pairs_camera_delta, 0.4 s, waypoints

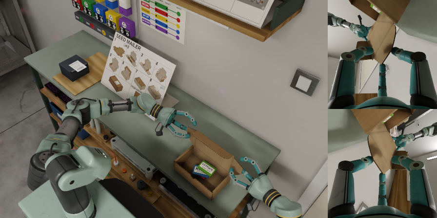R 287 222 1125, -49 -50 71, -51 -50 -70, 48, tips 0 -32 147, 28 16 147, -28 16 147. L 112 88 1251, 85 48 -22, 12 22 97, 48, tips 0 32 147, 28 -16 147, -28 -16 147. Base. Camera 1106, 0 -69 -72

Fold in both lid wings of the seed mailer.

R: position x=+0 y=+0 z=+0 grip=-17 thumb thumb_x=+0 thumb_y=+9 thumb_z=+0 index index_x=-9 index_y=-5 index_z=+0 middle middle_x=+7 middle_y=-5 middle_z=+0 | L: position x=+0 y=+0 z=+0 grip=-17 thumb thumb_x=+0 thumb_y=-10 thumb_z=+0 index index_x=-9 index_y=+5 index_z=+0 middle middle_x=+7 middle_y=+4 middle_z=+0 | base forward=+0 left=+0 turn_left=+0.0
